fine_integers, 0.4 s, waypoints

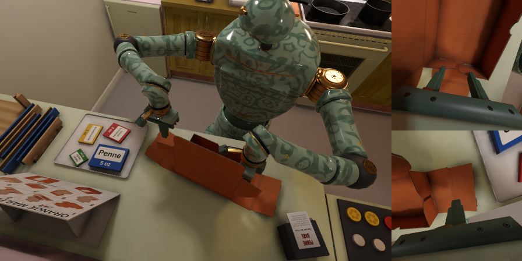R 531 -209 83, 9 10 -99, 8 -99 -9, 0. L 535 107 78, -1 0 -100, -100 -4 1, 53. Base. Camera 852 74 711, -52 -25 -82, -48 88 4
53078,-20922,8325,-30414,-1113,-1499,0,53534,10679,7833,22600,-21772,-72,5299,0,0,0

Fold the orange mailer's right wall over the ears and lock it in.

54694,-26524,5355,-30553,-572,-4,0,53340,10675,6588,22555,-21789,-117,5402,-10,-1,3
